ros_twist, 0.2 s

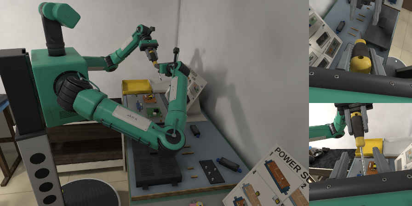R 570 -62 365, 8 99 -14, 100 -8 0, 49. L 577 43 381, -6 -77 -64, -100 8 0, 33. Base. Camera -14 -1014 684, 45 78 -45, 87 -49 3

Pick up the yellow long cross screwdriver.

right_twist: {linear: {x: -0.018, y: -0.229, z: 0.035}, angular: {x: 0.00, y: 0.00, z: 0.00}}
right_gripper: {position: 0.049}
left_twist: {linear: {x: 0.012, y: 0.007, z: 0.056}, angular: {x: 0.15, y: 0.34, z: 0.33}}
left_gripper: {position: 0.000}
cmd_vel: {linear: {x: 0.000, y: 0.000}, angular: {z: 0.00}}
